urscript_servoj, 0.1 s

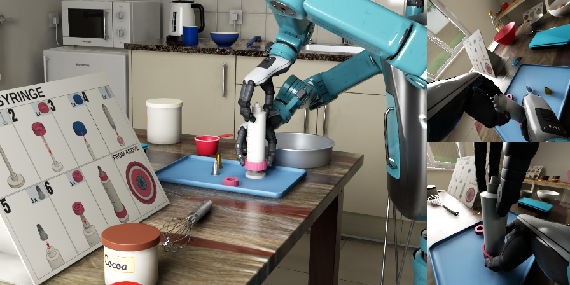R joints 68 33 -76 123 29 -59 93, 469 38 40, -10 60 -79, 99 17 1, 30, tips 15 15 124, 15 75 125, 6 45 63. L joints 132 4 -107 108 93 -101 148, 467 42 151, 0 0 -100, -63 -78 -1, 36, tips 14 -23 124, 21 -73 125, 4 -73 124. Torso joints 168. Base. Camera 332 1497 429, 16 -96 -23, -99 -16 1
servoj([1.1913, 0.5732, -1.3199, 2.1519, 0.5030, -1.0354, 1.6251]) # right
rq_move(176) # right
set_thumb([0.015, 0.015, 0.124]) # right
set_index([0.015, 0.075, 0.125]) # right
set_middle([0.006, 0.045, 0.063]) # right
servoj([2.3100, 0.0708, -1.8699, 1.8834, 1.6195, -1.7559, 2.5869]) # left
rq_move(161) # left
set_thumb([0.014, -0.023, 0.124]) # left
set_index([0.021, -0.073, 0.125]) # left
set_middle([0.004, -0.073, 0.124]) # left
set_torso([0.168])
set_base([0.000, 0.000, 0.0000])

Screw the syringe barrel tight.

servoj([1.1876, 0.5718, -1.3233, 2.1493, 0.4977, -1.0365, 1.6252]) # right
rq_move(216) # right
set_thumb([0.014, 0.043, 0.119]) # right
set_index([0.018, 0.049, 0.118]) # right
servoj([2.3333, 0.1301, -1.8767, 1.9883, 1.5145, -1.6679, 2.4303]) # left
rq_move(202) # left
set_thumb([0.016, -0.036, 0.121]) # left
set_index([0.021, -0.063, 0.123]) # left
set_middle([0.004, -0.069, 0.124]) # left
